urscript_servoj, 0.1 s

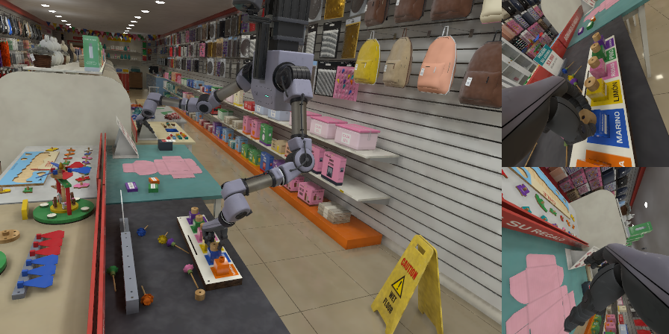R joints 39 38 49 157 69 -154, 541 -698 328, -35 -46 -82, 62 -77 16, 96, tips 15 -12 123, 26 105 124, 5 106 125, -16 106 122, -40 102 103. L joints -1 27 78 64 -66 -78, 388 371 89, 1 1 -100, -49 87 0, 24, tips 16 -27 124, 22 -66 125, 5 -68 125, -12 -42 56, -28 -39 52. Torso joints 696. Base. Camera 735 1450 745, -38 -88 -28, -92 37 8
servoj([0.6891, 0.6581, 0.8637, 2.7485, 1.1975, -2.6806]) # right
rq_move(0) # right
set_thumb([0.015, -0.012, 0.123]) # right
set_index([0.026, 0.105, 0.124]) # right
set_middle([0.005, 0.106, 0.125]) # right
set_ring([-0.016, 0.106, 0.122]) # right
set_little([-0.040, 0.102, 0.103]) # right
servoj([-0.0128, 0.4628, 1.3571, 1.1147, -1.1528, -1.3617]) # left
rq_move(190) # left
set_thumb([0.016, -0.027, 0.124]) # left
set_index([0.022, -0.066, 0.125]) # left
set_middle([0.005, -0.068, 0.125]) # left
set_ring([-0.012, -0.042, 0.056]) # left
set_little([-0.028, -0.039, 0.052]) # left
set_torso([0.696])
set_base([0.000, 0.000, 0.0000])

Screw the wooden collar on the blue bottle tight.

servoj([0.6905, 0.6585, 0.8624, 2.7488, 1.1969, -2.6813]) # right
servoj([0.0570, 0.4521, 1.2772, 1.1209, -1.2683, -1.5121]) # left
rq_move(230) # left
set_thumb([0.019, -0.059, 0.112]) # left
set_index([0.021, -0.051, 0.120]) # left
set_middle([0.005, -0.051, 0.118]) # left
set_little([-0.027, -0.040, 0.051]) # left
